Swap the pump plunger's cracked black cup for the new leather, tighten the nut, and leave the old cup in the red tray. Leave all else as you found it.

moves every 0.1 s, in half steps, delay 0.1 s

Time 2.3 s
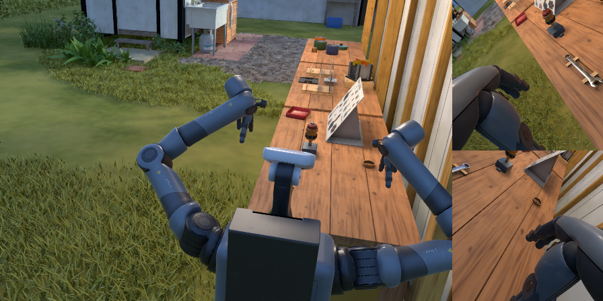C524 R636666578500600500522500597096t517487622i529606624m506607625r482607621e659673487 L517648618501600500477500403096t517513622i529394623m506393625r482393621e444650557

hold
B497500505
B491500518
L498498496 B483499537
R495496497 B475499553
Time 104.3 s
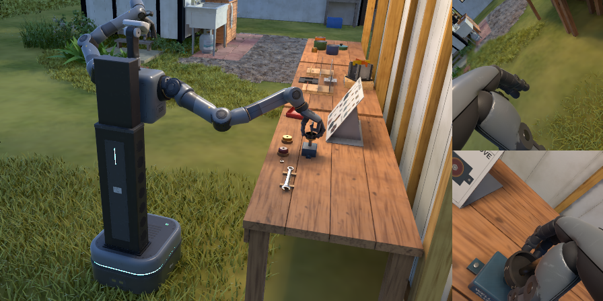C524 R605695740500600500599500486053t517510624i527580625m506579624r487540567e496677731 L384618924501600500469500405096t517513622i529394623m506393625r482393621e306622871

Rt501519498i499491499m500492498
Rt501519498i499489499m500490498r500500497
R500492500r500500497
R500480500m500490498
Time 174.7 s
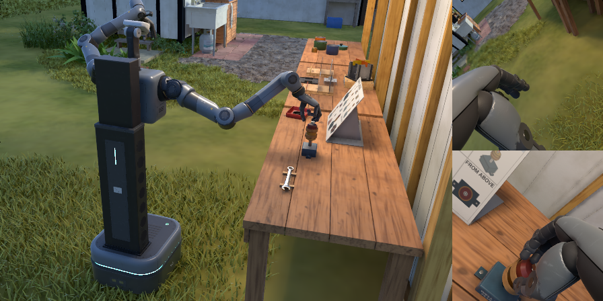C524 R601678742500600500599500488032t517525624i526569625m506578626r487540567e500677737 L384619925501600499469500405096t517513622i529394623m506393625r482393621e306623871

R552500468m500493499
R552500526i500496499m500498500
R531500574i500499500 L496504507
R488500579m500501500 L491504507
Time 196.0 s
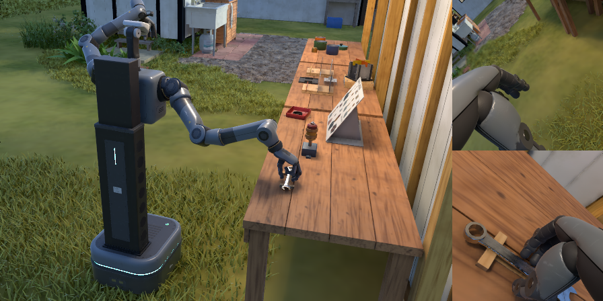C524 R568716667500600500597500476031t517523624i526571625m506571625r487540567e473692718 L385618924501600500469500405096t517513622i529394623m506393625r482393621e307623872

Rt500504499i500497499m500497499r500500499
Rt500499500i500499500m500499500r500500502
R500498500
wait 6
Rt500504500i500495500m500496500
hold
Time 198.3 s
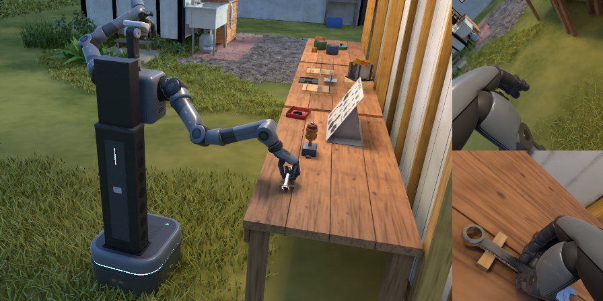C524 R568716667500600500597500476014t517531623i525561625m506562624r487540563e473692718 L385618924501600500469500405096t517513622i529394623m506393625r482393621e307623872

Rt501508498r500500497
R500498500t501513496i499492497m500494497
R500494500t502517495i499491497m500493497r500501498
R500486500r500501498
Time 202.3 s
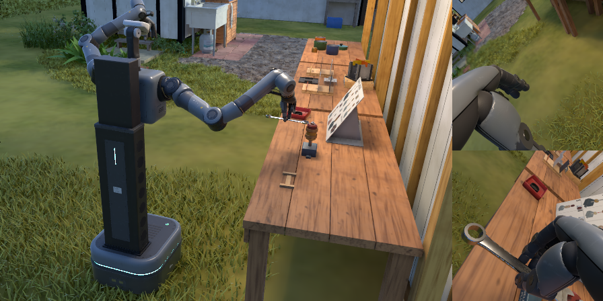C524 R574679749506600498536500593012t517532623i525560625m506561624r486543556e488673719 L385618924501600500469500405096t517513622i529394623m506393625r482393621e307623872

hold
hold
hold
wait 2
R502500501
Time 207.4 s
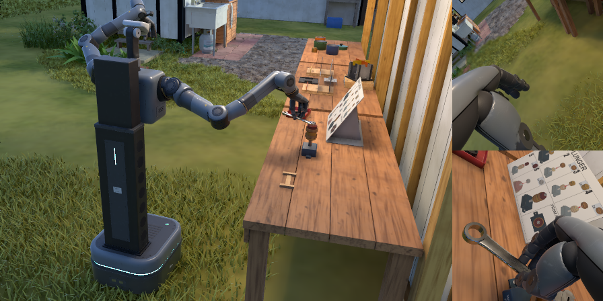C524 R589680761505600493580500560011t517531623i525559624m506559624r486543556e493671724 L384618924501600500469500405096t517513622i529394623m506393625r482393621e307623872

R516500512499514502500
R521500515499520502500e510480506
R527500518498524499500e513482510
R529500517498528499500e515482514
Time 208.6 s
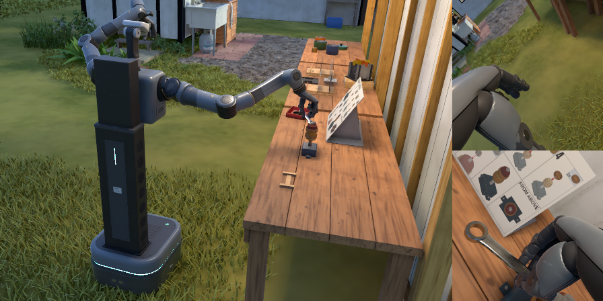C524 R603680765497600491599504515011t518530624i524558624m506557623r486543556e502661733 L384618924501600500469500405096t517513622i529394623m506393625r482393621e307623872

hold
hold
R512500503498510499500
R518500501499520497500
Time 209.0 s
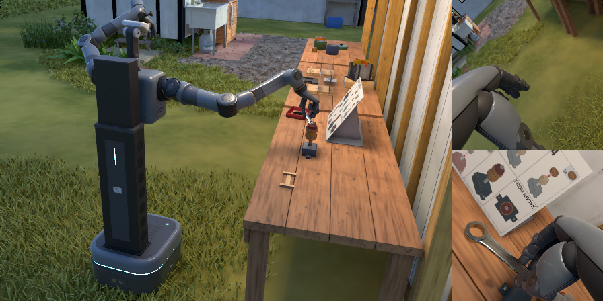C524 R604680765496600491599505511011t518530624i524558624m506557623r486543556e502660734 L384618924501600500469500405096t517513622i529394623m506393625r482393621e307623872

R521502501501520498500
R521502501500518500500
R523502500500518500500
R524502498500518500500
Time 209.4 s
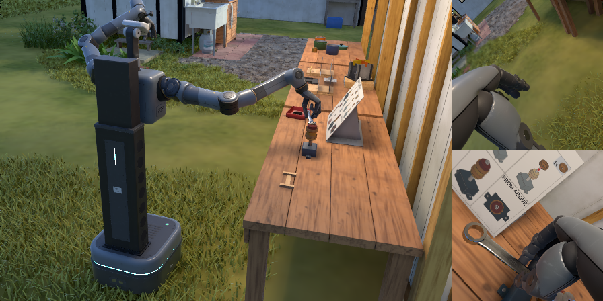C524 R606680765495600492600504496011t517530624i524557624m506557624r486543556e504658737 L384618924501600500469500405096t517513622i529394623m506393625r482393621e307623872

R524502498500518500500
R525502496500518500500
R525502496500518500500
R525504496500518500500
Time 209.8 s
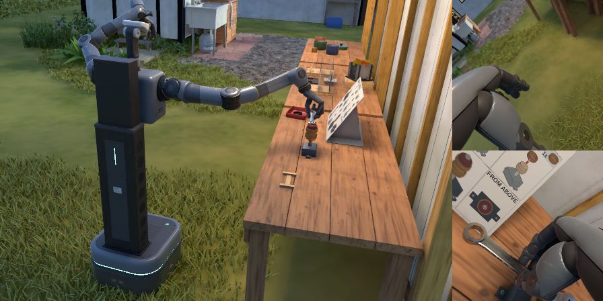C524 R610680765494600492598505483011t517530624i524557624m506557624r486543556e507654742 L384618924501600500469500405096t517513622i529394623m506393625r482393621e307623872

R525504496500518500500
R525504494500518500500t505541480i499482492m500489494
R524506495500518500500
R523504493501518498500e507476532
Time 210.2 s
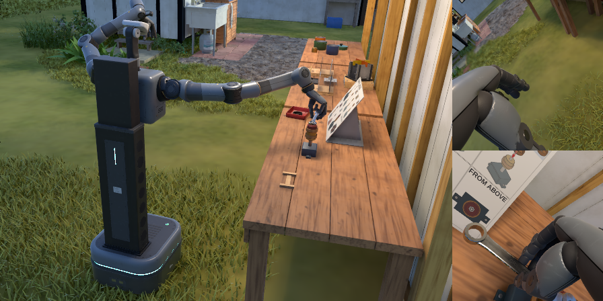C524 R614680764492599493594505467011t517529624i524557624m506557623r486543556e509648751 L384618924501600500469500405096t517513622i529394623m506393625r482393621e307623872

R522502490501514498500
R519502491500510500500
hold
hold
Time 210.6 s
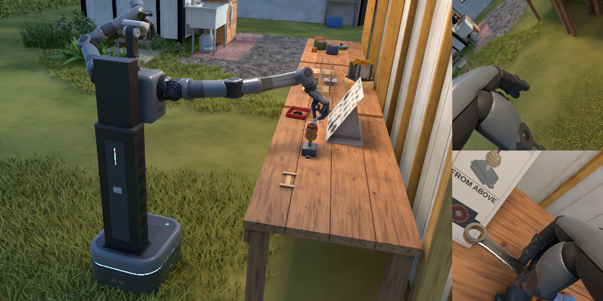C524 R616679763491599495591506458011t516529624i524557624m506557623r486543556e511646757 L384619924501600500469500405096t517513622i529394623m506393625r482393621e307623872

R509504496499500497500
hold
hold
R513504494500502500500
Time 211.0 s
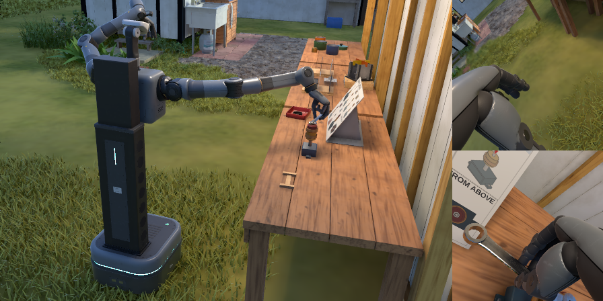C524 R617679763492600494591505458011t516529624i524557624m506557623r486543556e510646756 L384618924501600500469500405096t517513622i529394623m506393625r482393621e307623872

R514504492500506500500
R517504491500508500500
R517502491500506500500
Ri499484493m500491496
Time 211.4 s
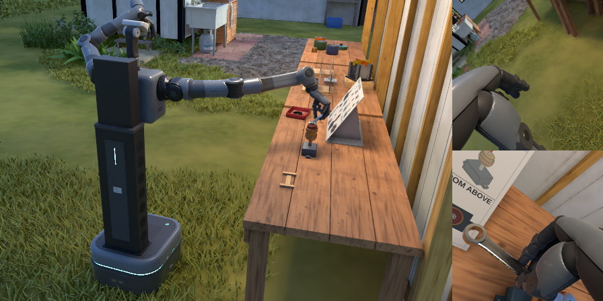C524 R618680762491600495588506454011t516529624i524557624m506556623r486543556e512648763 L384619924501600500469500405096t517513622i529394623m506393625r482393621e307623872

hold
Ri499482491m500486492
hold
R509504493499500497500
R506504494
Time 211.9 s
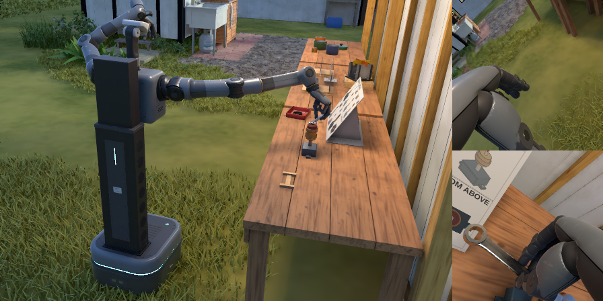C524 R618680762491600495588506453011t516528624i524556624m506555622r486543556e512648762 L384619924501600500469500405096t517513622i529394623m506393625r482393621e307623872

R502502497499500497500i499484493m500488494
R499502497498500496500
R496502500
R496502500499500497500
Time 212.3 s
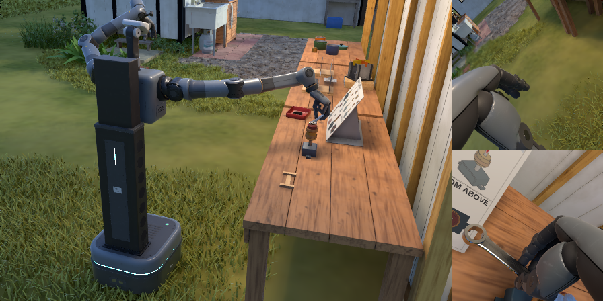C524 R618680762493600494588503453011t516528624i524556624m506556623r486543556e511646758 L384618924501600500469500405096t517513622i529394623m506393625r482393621e307623872

R496502500499500497500t506541481i499482492m500486492e492486479
R496502500e497488489
R498502499
hold
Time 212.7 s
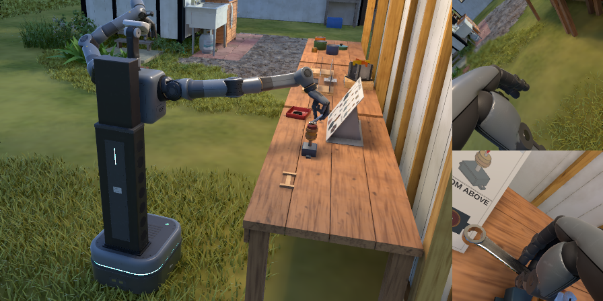C524 R617680762495600493588501453011t516530624i524558625m506558623r486543556e510644754 L385618924501600500469500405096t517513622i529394623m506393625r482393621e307623872

hold
hold
R496500500500498500500
R495500501500496500500
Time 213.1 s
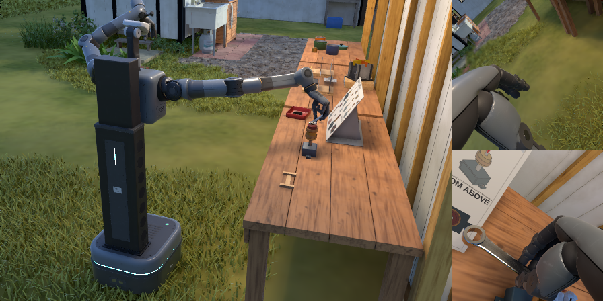C524 R617680762495600493588501453011t516530624i524558625m506558623r486543556e509644753 L385618924501600500469500405096t517513622i529394623m506393625r482393621e307623872

R496498502500496500500
R498498503
R500500504t505525487i499484493m500490496
R501500505t500490505i500504502m500507505r500499502
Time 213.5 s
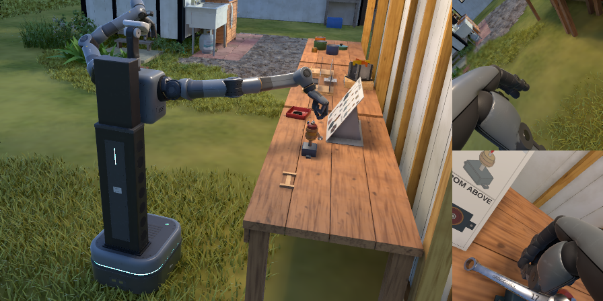C524 R616680763495600493589501455000t516546619i524553623m506551620r486543556e509644752 L385618924501600500469500405096t517513622i529394623m506393625r482393621e307623872

R501500503t500494504i500499501m500502504r500497510
Rt501497503i500498501m500500503
Rt502507498i500496499m500497499
Rt504524490i499488495m500489494r500501499
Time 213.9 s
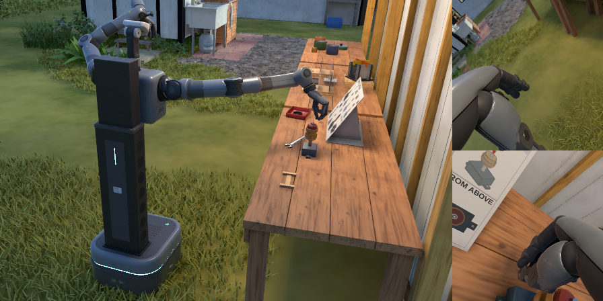C524 R616680763495600493589501455000t517541623i524553625m506552624r487540566e509644752 L385618924501600500469500405096t517513622i529394623m506393625r482393621e307623872

Rt505534482i499482491m500485490r500500497
Rt503523489i499486493m500492496
Rt503520490i499491496m500493496
Rt502502498i501508502m500490489
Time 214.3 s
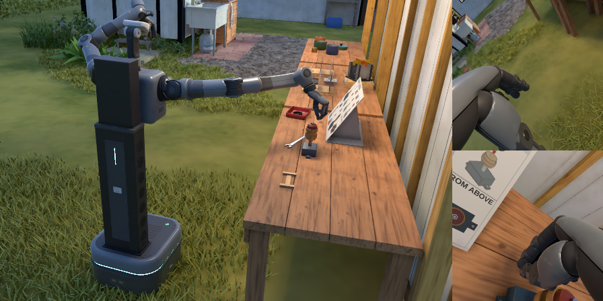C524 R616680763495600493589501455000t516546622i524553624m506550623r487540563e509644752 L385618924501600500469500405096t517513622i529394623m506393625r482393621e307623872

Rt498475504i503529504m500489473r500500501
Rt495450502i504545501m500493460r500500503
Rt497451501i504538498m500500465r500500504
Rt501461496i503527495m500505478
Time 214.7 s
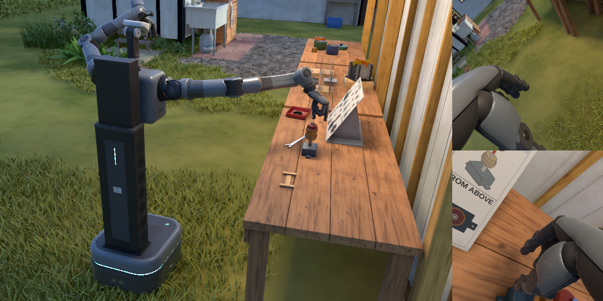C524 R616680763495600493589501455033t514515626i527588628m506540589r487540565e509644752 L385618924501600500469500405096t517513622i529394623m506393625r482393621e307623872

Rm500503491
Rt502490498
hold
R497500501t501508502i500497501
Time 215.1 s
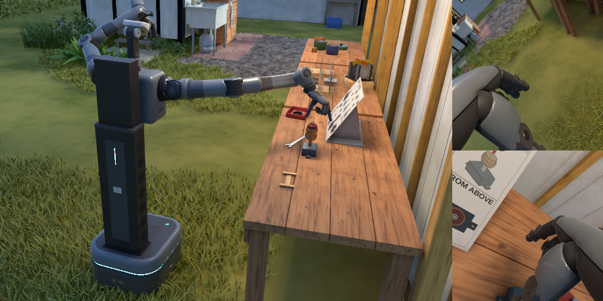C524 R616680763495600493589501455072t516487622i529606623m506544575r487540567e509644752 L385618924501600500469500405096t517513622i529394623m506393625r482393621e307623872

R488502505501506498500t500512502i499491502
R478506510501512498500t500514502i499488502e491496476
R466506515504516498500t500510500i499488500e490506466
R457506519504520498500t500506500i499490496
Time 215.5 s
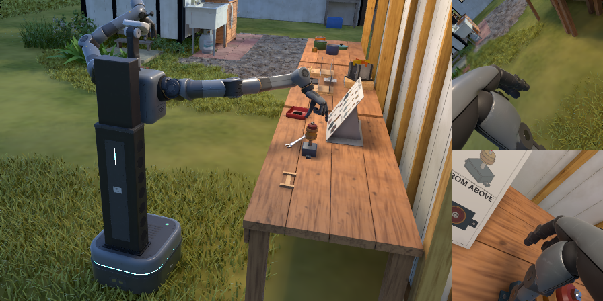C524 R612681766496600495585501448052t517500625i528593626m506544575r487540567e508644747 L385618924501600500469500405096t517513622i529394623m506393625r482393621e307623872

R454506519505522496500i499491492
R456508520505522496500t500502496i499489485
R457512519504522498500t500507491i499489487
R458516520504520498500t500512485i499490492
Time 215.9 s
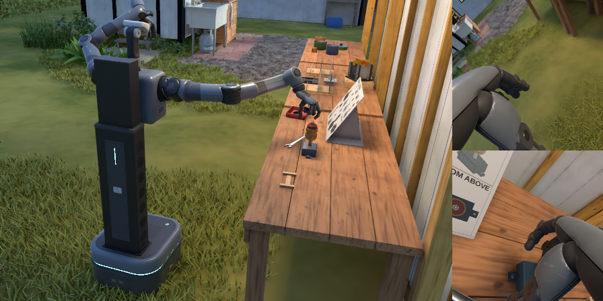C524 R604683770499600498577500436041t517504623i527580614m506544575r487540567e506649742 L385618924501600500469500405096t517513622i529394623m506393625r482393621e307623872

R458526520504516498500t500510486i499490497
R462536517501510498500t500509491i499495499
R466546515500506500500t500509497i499495500e492514482
R469554514t501502499i500496499m500499499e493516484
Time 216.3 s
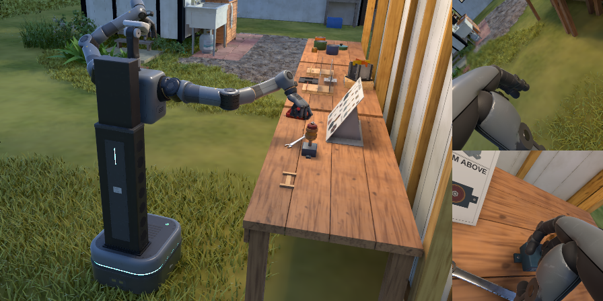C524 R594691774501600500569499428022t517519608i526570609m506544575r487540567e504654736 L385618924501600500469500405096t517513622i529394623m506393625r482393621e307623872

R474558513t501507498i499489496m500499497r500500498e492516486
R477558512t500501500i500499500m500499500r500501500
R482544508t500503500i500503501m500500501
R487530506i500502501m500500501
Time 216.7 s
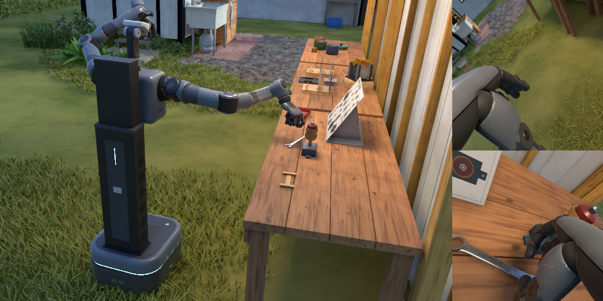C524 R589702776500600499569499428014t518523607i526564607m506543574r487540566e502657734 L385618924501600500469500405096t517513622i529394623m506393625r482393621e307623872

R494514503i500502501
Rt500501500r500499500
R500500500i500502501
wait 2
R506506497
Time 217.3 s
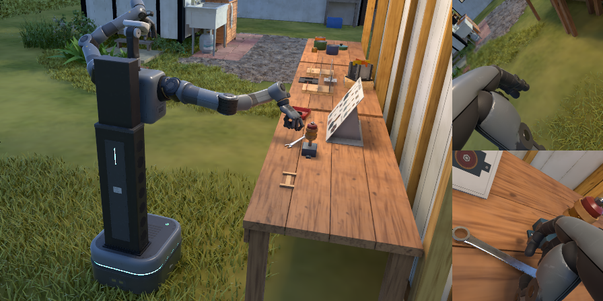C524 R588704777500600500569500428014t518525607i526568609m506543575r487540567e502659733 L385618924501600500469500405096t517513622i529394623m506393625r482393621e307623872

R513514494
R518522490
R523528488500502500500
R523528488
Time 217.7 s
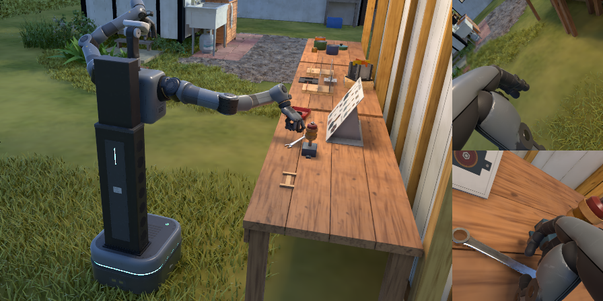C524 R591707776500600500569500428014t518525607i526568609m506543575r487540567e503659734 L385618924501600500469500405096t517513622i529394623m506393625r482393621e307623872

R519524491
R510522494
R503520499e502500504
R500522500e502500504
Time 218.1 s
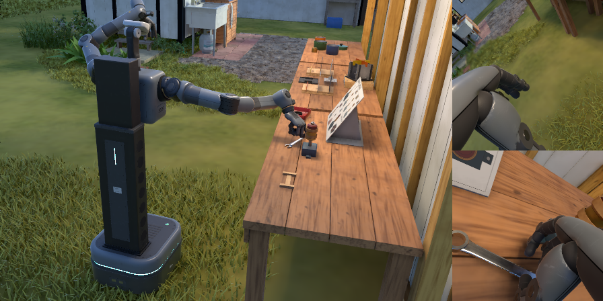C524 R595713774500600500569500427014t518525607i526568609m506543575r487540567e504660737 L385618924501600500469500405096t517513622i529394623m506393625r482393621e307623872

R498522499e502502501
R498520499
R500514500
hold
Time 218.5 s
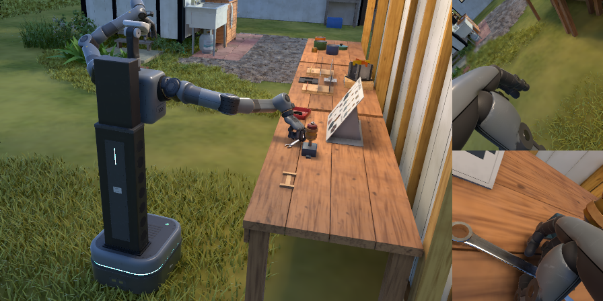C524 R595718774500600499568499427014t518525607i526568609m506543575r487540567e504660737 L385619924501600500469500405096t517513622i529394623m506393625r482393621e307623872

hold
hold
R498502499
R500504500
R500504500
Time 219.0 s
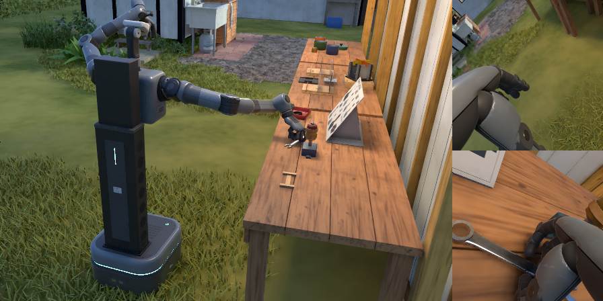C524 R595719774500600500569499427014t518525607i526568609m506543575r487540567e504660737 L385618924501600500469500405096t517513622i529394623m506393625r482393621e307623872

R500504500
R500506500
R500504500
R500504500
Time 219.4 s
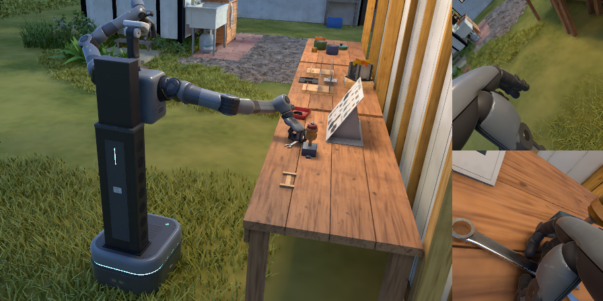C524 R595720774500600499568499427014t518525607i526568609m506543575r487540567e504661737 L385618924501600500469500405096t517513622i529394623m506393625r482393621e307623872

R500500500
hold
hold
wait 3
Rt500505500i500495500
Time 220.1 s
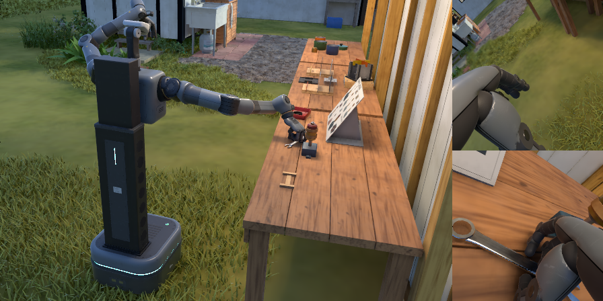C524 R595720774500600500568499427014t518525607i526568609m506543575r487540567e504661737 L385618924501600500469500405096t517513622i529394623m506393625r482393621e307623872

hold
Ri500495500
Ri500495500
Ri500495500
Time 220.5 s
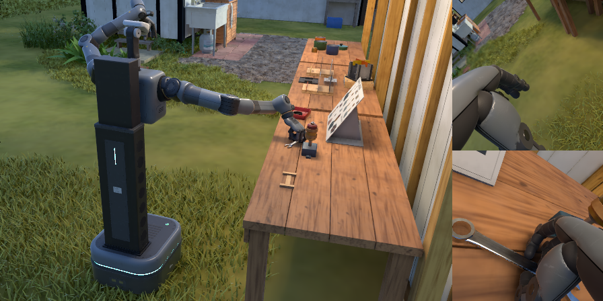C524 R595720774500600500568499427008t518529607i525563609m506543575r487540567e504661737 L385618924501600500469500405096t517513622i529394623m506393625r482393621e307623872

R498502499t500501500i500495500
Rt500498500i500499500
Rt500501499i500498498r500500499
Rt500504498i500496497m500500497r500500497
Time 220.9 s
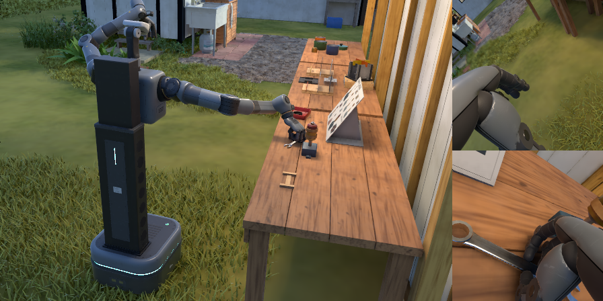C524 R595720774501600500569499427006t518529607i525560609m506543575r487540567e504661737 L385618924501600500469500405096t517513622i529394623m506393625r482393621e307623872

Rt501507498i500494497
R500502500m500500497r500500497
Rt501507498i500494498m500500497r500500497
Rm500500497r500500497
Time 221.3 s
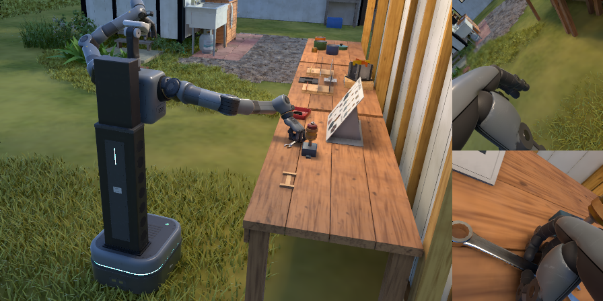C524 R595720774500600500568499427004t518531607i525559608m506544572r487540563e504661737 L385618924501600500469500405096t517513622i529394623m506393625r482393621e307623872

Ri500493498m500500497r500500497
Rt501507498m500500497r500500497
hold
Rm500500497r500501498
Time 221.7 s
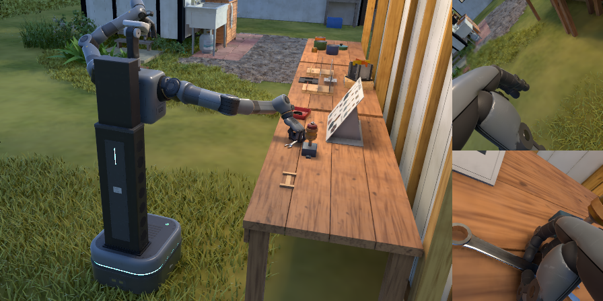C524 R595720774500600500568499427003t517531607i525558609m506544568r487540560e504661737 L385618924501600500469500405096t517513622i529394623m506393625r482393621e307623872

R501504498
hold
R500500500m500501498r500501499
R500498500
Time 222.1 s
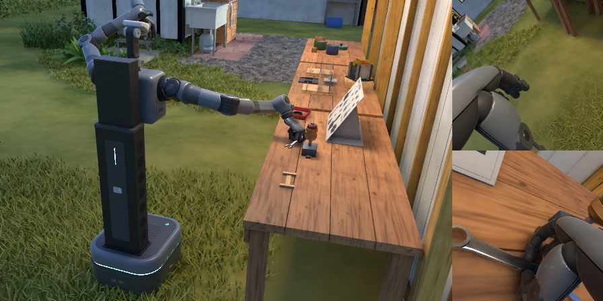C524 R595720774501600500568499427003t517531607i525558609m506544565r487541558e504661737 L384618924501600500469500405096t517513622i529394623m506393625r482393621e307623872

R501496498t502505498i500495497r500501499
R501490498t502503499i500497498m500500501r500501500
R500484500m500500502r500500502
R499484502m500500503
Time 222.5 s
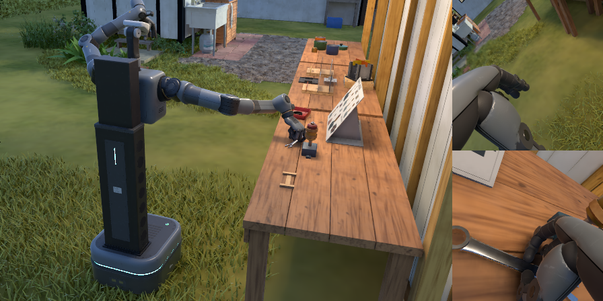C524 R595718774500600500568500427004t517531607i525558608m506545564r487542557e504661737 L385618924501600500469500405096t517513622i529394623m506393625r482393621e307623872

R499484502t501506498i500495498
R500480500
R500478500t501507497i499494498m500500499
R500476500t501508496i499493497r500500499
